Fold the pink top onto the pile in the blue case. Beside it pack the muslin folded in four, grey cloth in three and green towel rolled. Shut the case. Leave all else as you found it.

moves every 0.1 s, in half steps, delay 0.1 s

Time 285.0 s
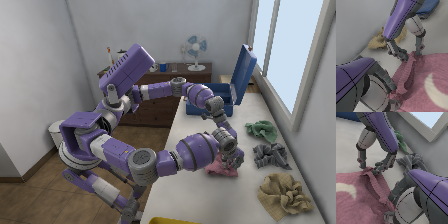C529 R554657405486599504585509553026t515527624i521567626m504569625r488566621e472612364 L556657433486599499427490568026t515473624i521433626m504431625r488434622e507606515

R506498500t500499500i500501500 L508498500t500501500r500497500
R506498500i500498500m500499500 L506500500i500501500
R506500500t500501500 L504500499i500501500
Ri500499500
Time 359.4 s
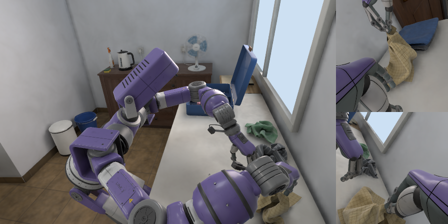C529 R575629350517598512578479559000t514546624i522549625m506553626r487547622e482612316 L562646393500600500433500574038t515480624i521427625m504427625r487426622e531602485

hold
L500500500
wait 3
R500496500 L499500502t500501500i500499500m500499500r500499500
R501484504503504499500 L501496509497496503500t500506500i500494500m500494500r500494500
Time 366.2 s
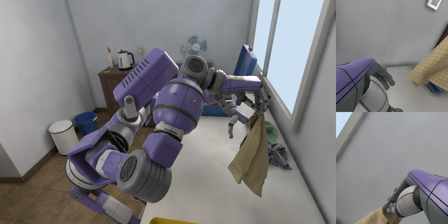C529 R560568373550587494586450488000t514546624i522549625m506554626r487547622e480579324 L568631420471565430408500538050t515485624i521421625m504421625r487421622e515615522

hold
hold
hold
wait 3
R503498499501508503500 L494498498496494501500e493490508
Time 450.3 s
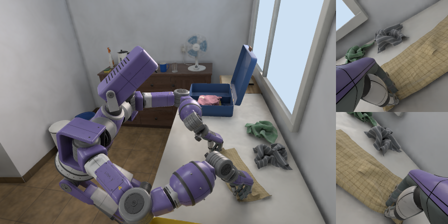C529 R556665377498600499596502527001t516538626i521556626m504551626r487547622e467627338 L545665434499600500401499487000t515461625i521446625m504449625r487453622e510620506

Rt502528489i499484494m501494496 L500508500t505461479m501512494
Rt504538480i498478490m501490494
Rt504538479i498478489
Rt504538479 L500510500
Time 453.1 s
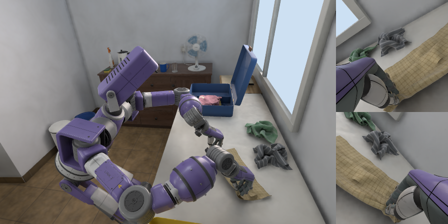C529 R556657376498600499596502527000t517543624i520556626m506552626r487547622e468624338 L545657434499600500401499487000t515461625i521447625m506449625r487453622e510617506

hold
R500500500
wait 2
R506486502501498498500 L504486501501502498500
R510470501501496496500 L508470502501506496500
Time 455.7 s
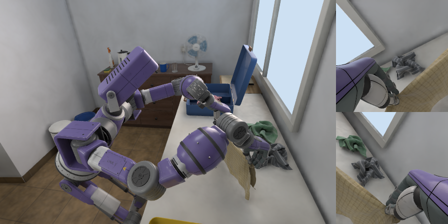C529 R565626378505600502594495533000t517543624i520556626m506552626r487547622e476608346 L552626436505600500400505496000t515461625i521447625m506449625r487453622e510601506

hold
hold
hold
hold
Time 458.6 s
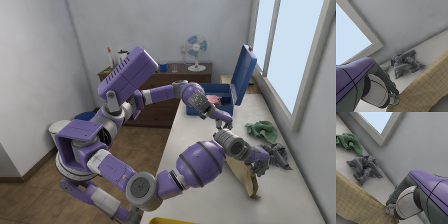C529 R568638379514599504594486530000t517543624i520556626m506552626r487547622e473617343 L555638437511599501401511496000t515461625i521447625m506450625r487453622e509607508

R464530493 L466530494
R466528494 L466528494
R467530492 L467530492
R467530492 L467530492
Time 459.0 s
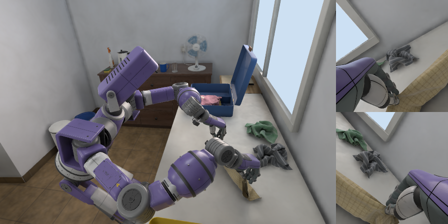C529 R560645377514599504594486530000t517543624i520556626m506552626r487547622e466623335 L548645435511599501401511496000t515461625i521447625m506450625r487453622e510611509

R467530492 L467532492
R466530494 L466530494
R467530492 L466530494
R465530491 L464530493
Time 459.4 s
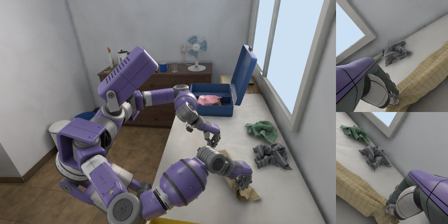C529 R553652375514599504594486530000t517543624i520556626m506552626r487547622e459626331 L541652434511599501401511496000t515461625i521447625m506450625r487453622e510615508

R465530491 L465528491
R464528493 L464528493
R464528493 L464528493
R465526491 L463526493e502510486
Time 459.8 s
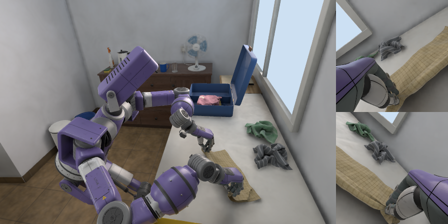C529 R546658374514599504594486530000t517543624i520556626m506552626r487547622e452629327 L533658432511599501401511496000t515461625i521447625m506450625r487453622e510619506

R465524491 L463524493e502508486
R469520492 L469518492e504500489
R475514494 L476514495e503498490
R486508498 L486508498e502496494
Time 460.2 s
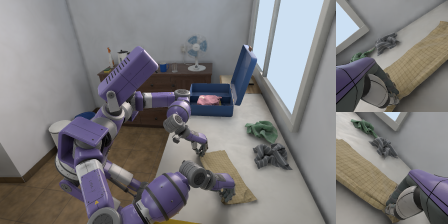C529 R539662372514599505594486530000t517543624i520556626m506552626r487547622e446630324 L526662430511599501401511496000t515461625i521447625m506450625r487453622e511619503

hold
R500500500
hold
hold
hold
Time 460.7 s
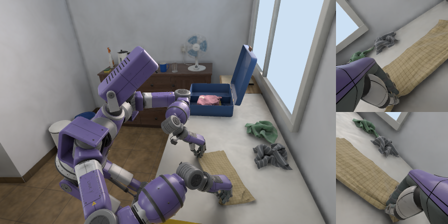C529 R538663372513599505594486530000t517543624i520556626m506552626r487547622e445630323 L525663430511599501401511496000t515461625i521447625m506450625r487453622e511619503

R501502498t502531484i499479491m499492495r500503500 L500502500t504466482i498518491m499509495r500497500
R499504497t500511494i500493496m498503498r500508500 L500506500t502485492i499503497m499497498r500492500
R497506497t498486500i499510499m498515500r499524502 L498508499t500509498i500486500m499485500r499476502
R496506499t497477501i499514499m499519500r500519501 L496506499t500518500i500481501m500481501r500482500
R494506498t498475501i499517500m500516500r500517499 L495504496t499522501i500482500m499482500
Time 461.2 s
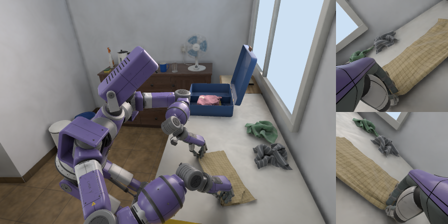C529 R537664372514599505594486530016t516533624i521564625m504565625r487566623e445630323 L525664430511599501401511496016t516467624i521435625m504436625r487434623e511620503

R492504500497500501500t499487500i500509500m500508500r501507498 L493502496t499513501i500492500m500491500r501493499e503488497
R492500500t500497500 L492500498t500504500m500497500e503480497
R492498500500500500500 L492498500e503482499
R492500498 L492500500e502482494
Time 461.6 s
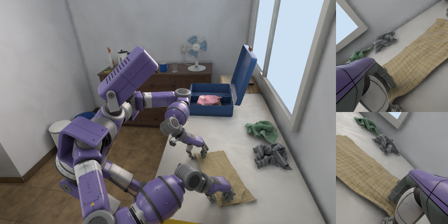C529 R536664371513599504594486530037t515521624i521573625m504573625r488573621e444630323 L523664430511599501401511496037t515479624i521427625m504427625r488427622e511617502

R492500498 L492500498e502480492
R492498498 L492498498e502484494
L494498498499500502500e501484496
hold
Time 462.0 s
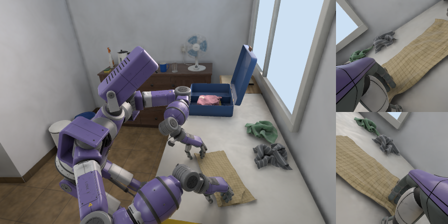C529 R534664371513599504595486530037t515521624i521573625m504573625r488573621e442630322 L522664429511599501401511496037t515479624i521427625m504427625r488427622e511615501

hold
hold
R496478501t500498500i500502500m500502500r500502500e501484496 L496478501t500501500i500498500m500498500r500498500e498474499
R494456500 L494456500500502500500e499448502
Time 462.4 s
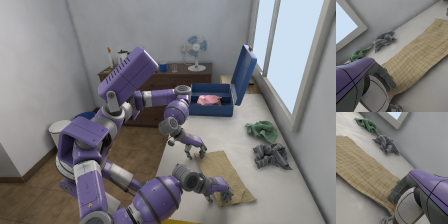C529 R534663371513599504594486530037t515521624i521573625m504573625r488574621e442629322 L521663429510600501401510496037t515479624i521427625m504427625r488427622e511612501

R494444500499502502500 L496442499500508500500e496444507
R495446503501504504500 L500446500501516503500t500501500
R497450503498504506500 L504452499503524505500
R497460503498504508500 L506460500502528507500
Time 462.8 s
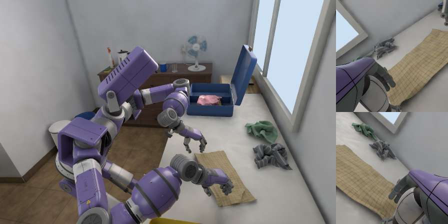C529 R533652371512599504595488528040t515519624i521575625m504575625r488575621e443625321 L521652429509600500401509504040t515480624i521425625m504425625r488425622e511604502

R499464502498504508500 L511462499502528507500
R499466502500504508500 L515466500502528507500
R499468504500504508500 L517470499503528505500
R498470506498504508500 L519470500503530505500
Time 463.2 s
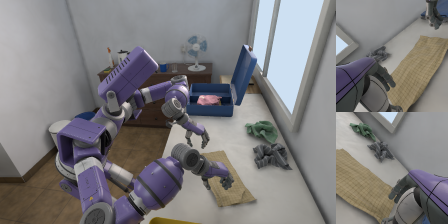C529 R532645372506600502597494525040t515519624i521575625m504575625r488575621e447622323 L523645429504600501403504524040t515481624i521425625m504425625r488425622e508600509

R501474504498506508500 L523472501502530507500
R500476506498506508500 L525476500502530507500
R500480506498504508500 L530480499503528505500
R502482507498504506500 L534482500503528505500
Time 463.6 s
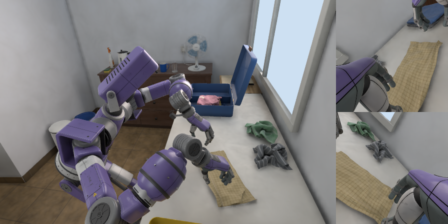C529 R532639373500600500598500522040t515519624i521575625m504575625r488575621e453618325 L529639429500600503412499547040t515481624i521425625m504425625r488425622e506599515

R502484507498504506500 L537484501502528507500
R502486507498504508500 L540488500502530507500
R501490509498504508500 L546490500503530505500
R504494508498504508500 L547494498503528505500
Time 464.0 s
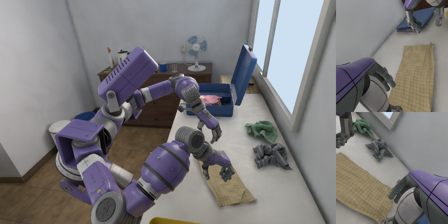C529 R532636374496600499598504519040t515519624i521575625m504575625r488575621e456616327 L536636429496600505422494562040t515481624i521425625m504425625r488425622e506600516

R502496507498504506500 L542496499501524504500
R503498505501504504500 L534498500501518504500
L518500502
R499500502
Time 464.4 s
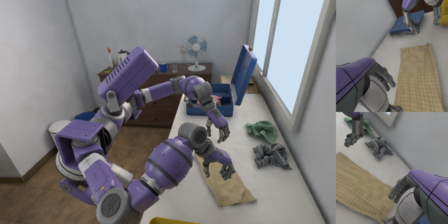C529 R533636375491600499598509516040t515519624i521575625m504575625r488575621e459615329 L544636429493600506433491574040t515481624i521425625m504425625r488425622e507602513

hold
hold
R497500501500506500500 L506500495500506500500
R494500505500512500500 L510500488498510499500
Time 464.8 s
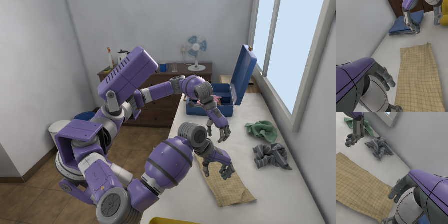C529 R532636376492600499599508515040t515519624i521575625m504575625r488575621e459615329 L544636429494600507434491575040t515481624i521425625m504425625r488425622e507602513

R493502508501518498500 L516502482498514499500
R493502510501522498500 L519502481497516501500
R492504512501522498500e502494501 L519504479497518501500
R492504512501522498500 L517504480497518501500
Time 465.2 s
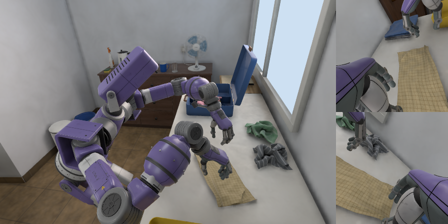C529 R531636377493600501600507502040t515519624i521575625m504575625r488575621e459615329 L547636425494600506441492581040t515481624i521425625m504425625r488425622e509603510

R494506513501522498500 L517506480497518501500
R495506515501522498500 L517506480497518501500
R495508515501524498500 L517508480497518501500
R495508515503524497500 L514508481497518501500
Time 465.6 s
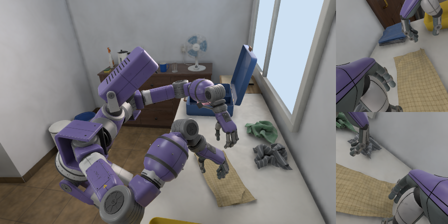C529 R530637381495600502598506484040t515519624i521575625m504575625r488575621e461614330 L551637421493600505454493589040t515481624i521425625m504425625r488425622e511606503

R497510516503522497500 L512510481498518499500e505504476
R500512515501522498500 L512512483496518499500e504504480
R499512516501522498500 L512512483497518501500
R499512516501524498500 L512512483497518501500
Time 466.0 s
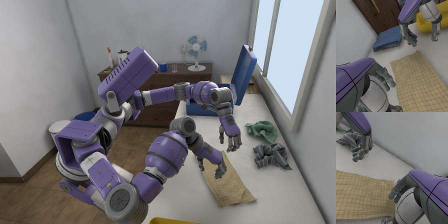C529 R529639384497600504595504468040t515519624i521575625m504575625r488575621e464615333 L554639417494600504466494594040t515481624i521425625m504425625r488425622e512607498

R499514516501524498500 L510514482497518501500
R501516517501522498500 L509514484497518501500
R503516518501522498500 L507516483497518501500
R502518520503522499500e519492519 L507518483497518501500
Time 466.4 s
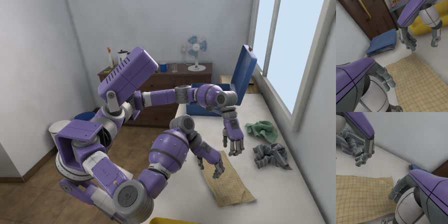C529 R529642387499600505589503454040t515519624i521575625m504575625r488575621e467616335 L556642414493600503478495597040t515481624i521425625m504425625r488425622e512609494

R502518520503522499500e516480516 L507518485498518499500
R502518520501522498500e516478516 L505518485498518499500
R503518518501524498500e517480518 L503520484497518501500
R503520518501524498500e517482518 L502522486497518501500
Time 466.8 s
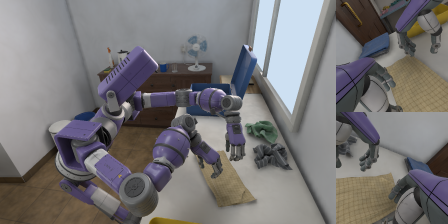C529 R530646392502600506579502439040t515519624i521575625m504575625r488575621e471613340 L557646410493600502492497600040t515481624i521425625m504425625r488425622e513611486

R504522520501522498500e520480523 L500522485497518501500
R504524522501522498500e521482526 L500524485497518501500
R504528522503520499500e519484525 L500528485497516501500
R506534521501516498500e518486524 L498534485500512500500
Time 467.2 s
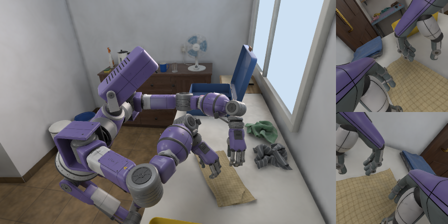C529 R531652396504600507568502427040t515519624i521575625m504575625r488575621e476609345 L557652407492600501505499600040t515481624i521425625m504425625r488425622e512614479

R510546522501510498500e518496524 L498544487500506500500
R510554522e514508521 L497552489
R509550518 L499552491
R508538513 L500538494
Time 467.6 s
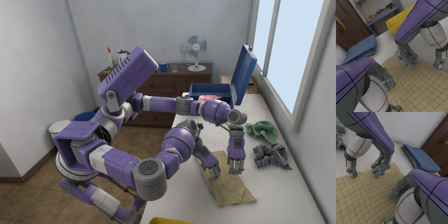C529 R533662400505600507565502424040t515519624i521575625m504575625r488575621e479610350 L556661404492600502508499600040t515481624i521425625m504425625r488425622e512618476

R504522508 L499522497
hold
hold
L500500500
hold
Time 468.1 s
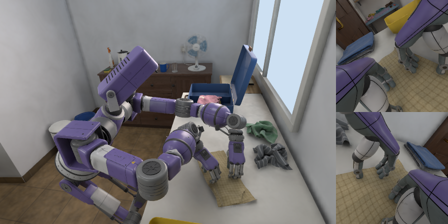C529 R533664401505600507565502424040t515519624i521575625m504575625r488575621e479611351 L556664404492600502508499600040t515481624i521425625m504425625r488425622e511620476

R500502500 L500504500
R500504500 L500506500
R500506500 L500508500
R500508500 L500508500
L499508502
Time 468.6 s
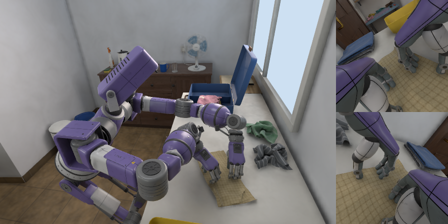C529 R534665401506600507565501424040t515519624i521575625m504574625r488575621e479612351 L556665404492600501508499600040t515481624i521425625m504426625r488425622e511620476

L499508502
hold
hold
Rt500506500i500496500m500496501r500495500 Lt500495500i500505500m500504501r500506500
hold
